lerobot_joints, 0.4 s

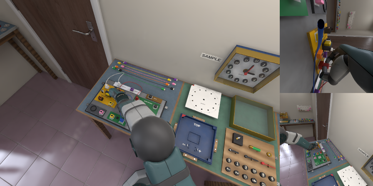R joints -102 58 88 -27 -56, -69 717 23, 38 63 -67, -80 59 10, 5, tips 17 31 107, 18 59 109, 6 44 63. Torso joints 639. Base. Head 77 58. Camera -45 240 742, 11 51 -85, 98 -22 0
{"j1.pos": -101.8, "j2.pos": 58.1, "j3.pos": 87.7, "j4.pos": -27.2, "j5.pos": -56.5, "grip.pos": 6, "thumb_x.pos": 17.4, "thumb_y.pos": 31.4, "thumb_z.pos": 107.2, "index_x.pos": 18.0, "index_y.pos": 59.2, "index_z.pos": 109.2, "middle_x.pos": 6.2, "middle_y.pos": 44.5, "middle_z.pos": 62.8, "t1.pos": 639.4, "forward.pos": 0.0, "left.pos": 0.0, "turn_left.pos": 0.0, "pan.pos": 77.3, "tilt.pos": 58.4}

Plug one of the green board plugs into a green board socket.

{"j1.pos": -102.1, "j2.pos": 55.2, "j3.pos": 90.4, "j4.pos": -27.0, "j5.pos": -56.6, "grip.pos": 9, "thumb_x.pos": 18.1, "thumb_y.pos": 30.8, "thumb_z.pos": 106.5, "index_x.pos": 17.8, "index_y.pos": 63.7, "index_z.pos": 108.2, "middle_x.pos": 6.2, "middle_y.pos": 44.5, "middle_z.pos": 68.8, "t1.pos": 639.6, "forward.pos": 0.0, "left.pos": 0.0, "turn_left.pos": 0.0, "pan.pos": 77.2, "tilt.pos": 58.4}
